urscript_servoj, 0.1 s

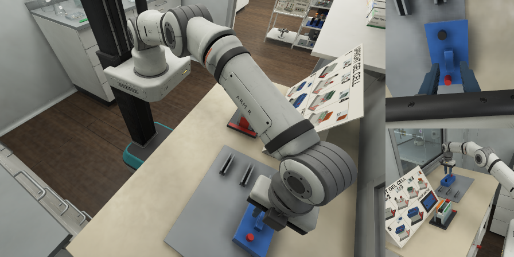R joints 30 65 39 0 75 -116, 706 -378 98, 0 0 -100, 100 -7 0, 33. Torso joints 535. Base. Camera 619 -564 550, -33 56 -76, 86 51 0
servoj([0.5286, 1.1385, 0.6876, -0.0026, 1.3101, -2.0302])
rq_move(179)
set_torso([0.535])
set_base([0.000, 0.000, 0.0000])

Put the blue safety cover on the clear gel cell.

servoj([0.5278, 1.1587, 0.7123, -0.0025, 1.2655, -2.0363])
